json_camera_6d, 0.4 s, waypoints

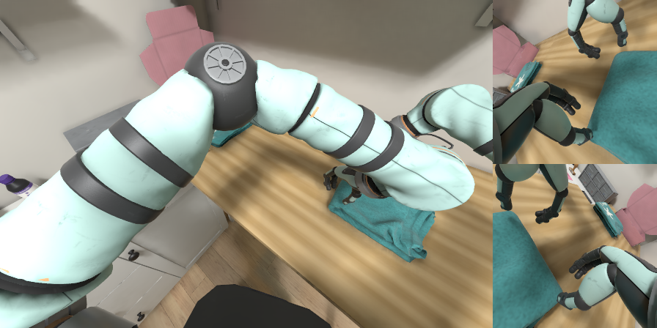R 324 -6 477, 13 67 73, -89 -25 39, 35, tips 12 15 104, 18 63 105, 3 64 105. L 235 74 417, 8 70 71, 33 65 -68, 35, tips 13 -15 104, 18 -63 105, 3 -63 106. Base. Camera 438, -6 -65 -76
{"right": {"position": [0.324, -0.006, 0.477], "rotation": [-0.446, 0.695, -0.564, -0.885, -0.249, 0.393], "gripper": 0.035, "thumb": [0.012, 0.015, 0.104], "index": [0.018, 0.063, 0.105], "middle": [0.003, 0.064, 0.105]}, "left": {"position": [0.235, 0.074, 0.417], "rotation": [0.940, -0.291, 0.179, 0.331, 0.649, -0.685], "gripper": 0.035, "thumb": [0.013, -0.015, 0.104], "index": [0.018, -0.063, 0.105], "middle": [0.003, -0.063, 0.106]}, "base": [0.000, 0.000, 0.000]}

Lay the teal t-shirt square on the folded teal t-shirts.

{"right": {"position": [0.325, 0.016, 0.501], "rotation": [-0.445, 0.700, -0.559, -0.886, -0.252, 0.390], "gripper": 0.035, "thumb": [0.013, 0.016, 0.104], "index": [0.018, 0.064, 0.105], "middle": [0.003, 0.064, 0.105]}, "left": {"position": [0.238, 0.093, 0.443], "rotation": [0.940, -0.288, 0.182, 0.331, 0.643, -0.691], "gripper": 0.035, "thumb": [0.013, -0.015, 0.104], "index": [0.018, -0.063, 0.105], "middle": [0.003, -0.063, 0.106]}, "base": [0.000, 0.000, 0.000]}
